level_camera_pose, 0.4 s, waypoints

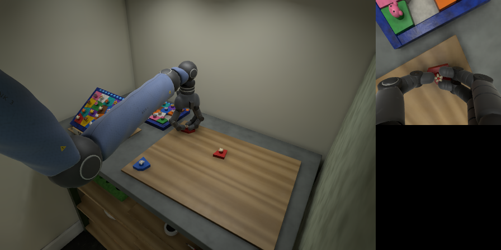R 4 540 820, 1 100 0, 91 -1 42, 6, tips 0 -19 158, 15 10 159, -15 10 159. Base. Camera 563, 1 54 84, 100 -2 0
R501635455501600500591499542006t500500500i500500500m500500500 B500500500

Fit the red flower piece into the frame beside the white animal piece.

R501634455500600500591500542000t500504499i500497500m500497500
